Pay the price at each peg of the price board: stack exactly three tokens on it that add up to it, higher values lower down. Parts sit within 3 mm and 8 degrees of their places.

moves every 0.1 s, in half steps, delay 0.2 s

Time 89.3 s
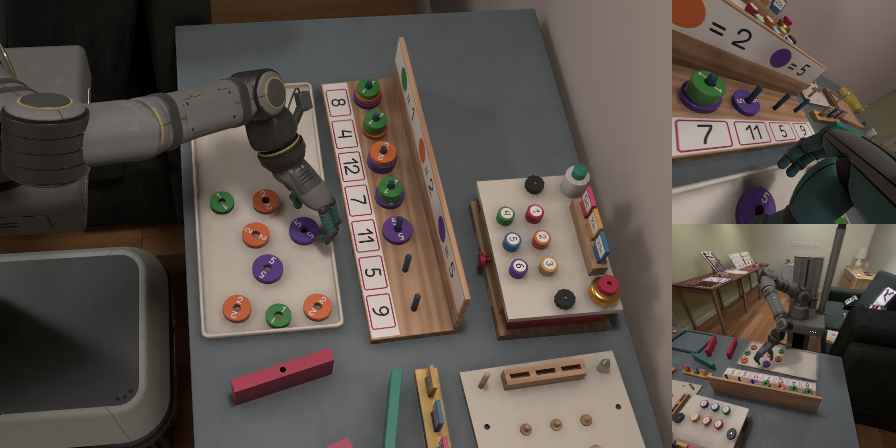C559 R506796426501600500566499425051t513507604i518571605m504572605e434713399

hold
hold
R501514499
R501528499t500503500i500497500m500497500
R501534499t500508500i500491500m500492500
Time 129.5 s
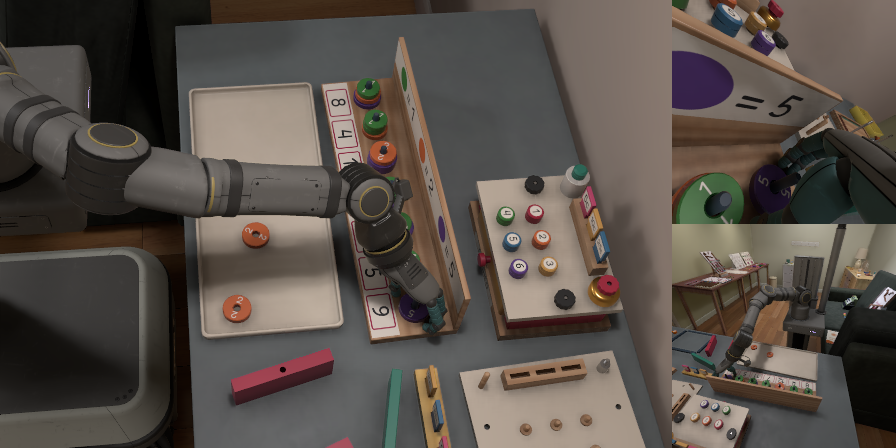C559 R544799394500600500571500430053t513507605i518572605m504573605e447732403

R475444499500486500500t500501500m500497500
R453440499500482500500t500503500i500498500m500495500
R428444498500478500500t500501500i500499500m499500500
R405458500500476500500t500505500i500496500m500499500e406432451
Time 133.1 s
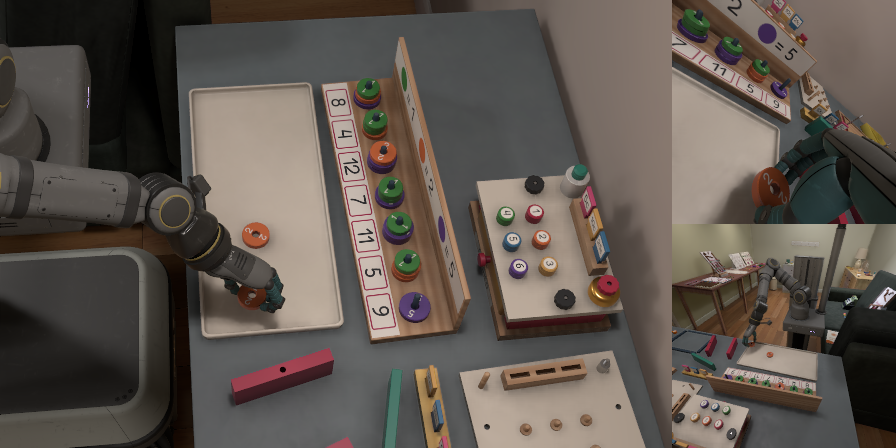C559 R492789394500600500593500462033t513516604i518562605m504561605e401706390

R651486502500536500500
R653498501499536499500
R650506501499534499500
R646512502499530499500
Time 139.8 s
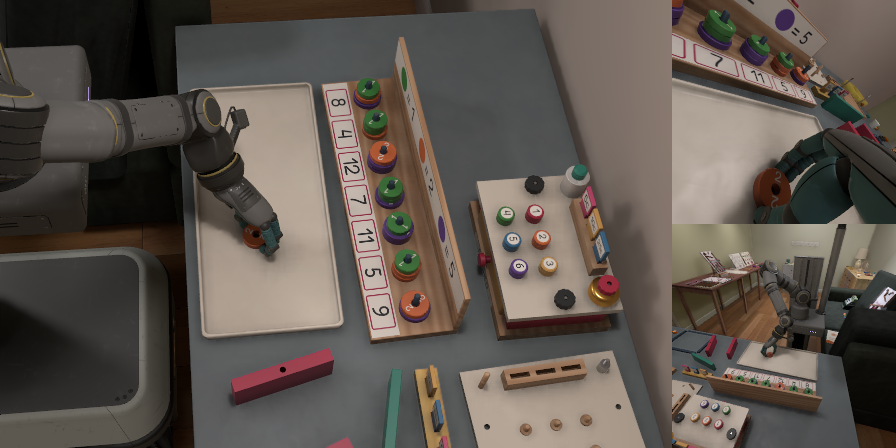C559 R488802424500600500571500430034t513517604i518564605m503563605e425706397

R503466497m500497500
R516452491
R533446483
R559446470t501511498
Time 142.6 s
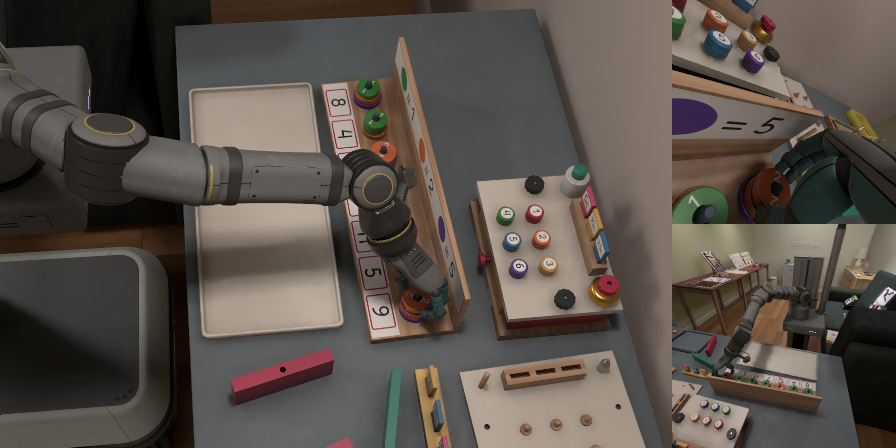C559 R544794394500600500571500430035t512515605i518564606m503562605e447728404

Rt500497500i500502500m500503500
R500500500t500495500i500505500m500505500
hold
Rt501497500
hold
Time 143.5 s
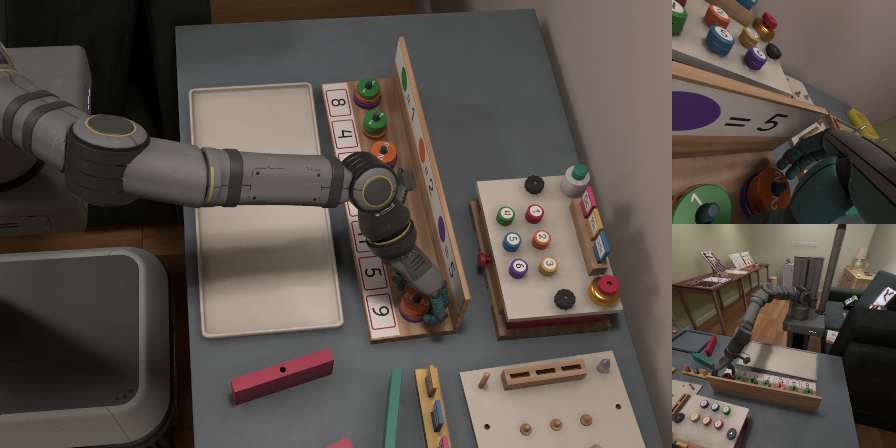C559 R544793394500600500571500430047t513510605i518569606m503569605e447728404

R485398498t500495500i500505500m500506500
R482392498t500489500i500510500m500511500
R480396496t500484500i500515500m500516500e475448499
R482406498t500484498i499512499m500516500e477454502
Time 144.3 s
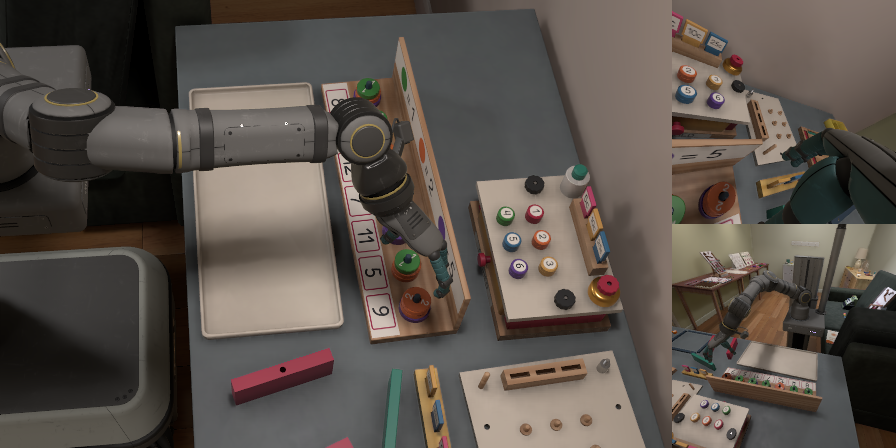C559 R539765394500600500571500430081t513490603i518587605m503590605e440715403

R500498500
hold
hold
hold
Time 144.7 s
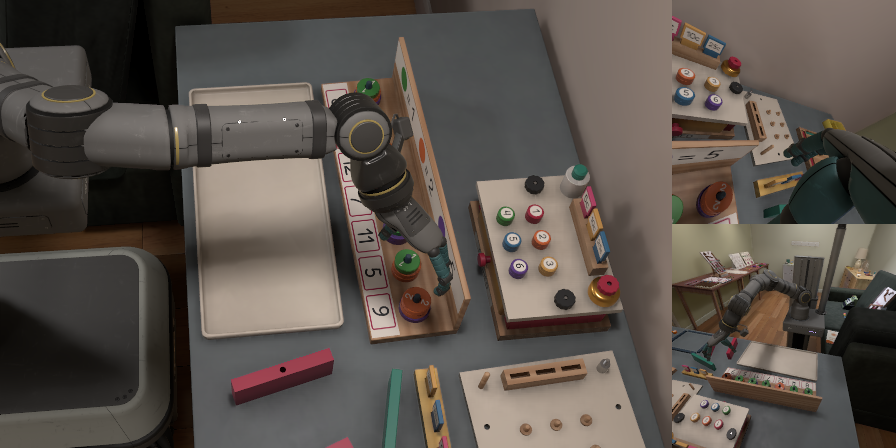C559 R539765394500600500571500430081t513490603i518589604m503590605e440714403

hold
hold
hold
hold
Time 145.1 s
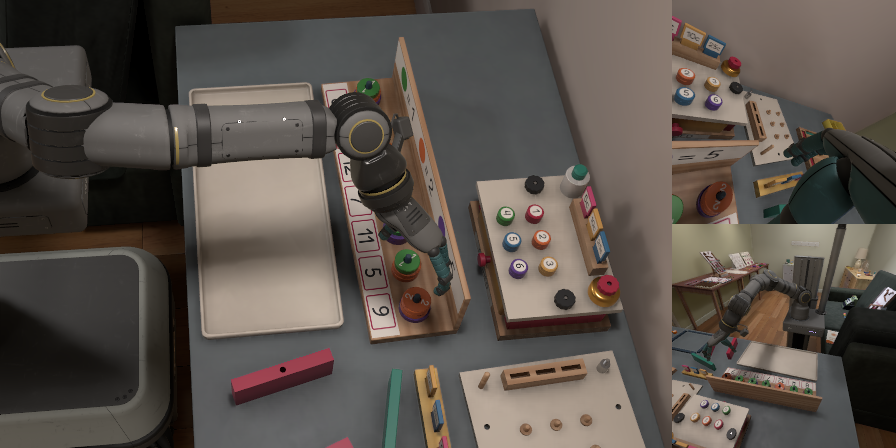C559 R539765394500600500571500430081t513490603i518589604m503590605e440714403

hold
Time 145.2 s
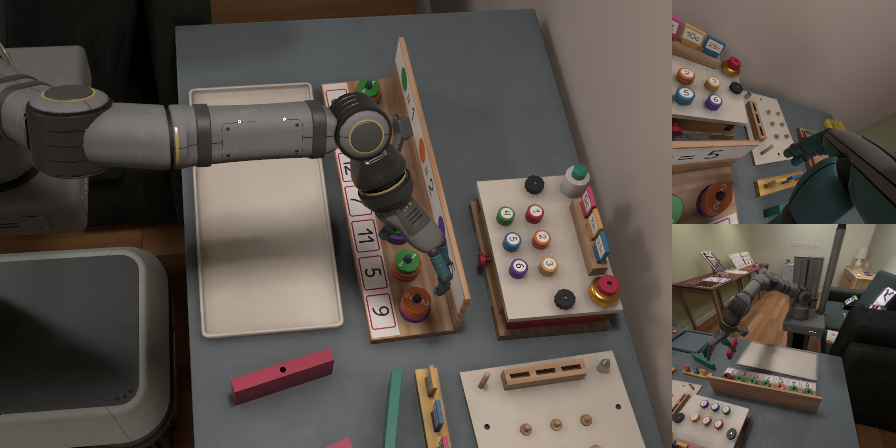C559 R539765394500600500571500430081t513490603i518589604m503590605e440714403

hold
hold
hold
hold
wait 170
done
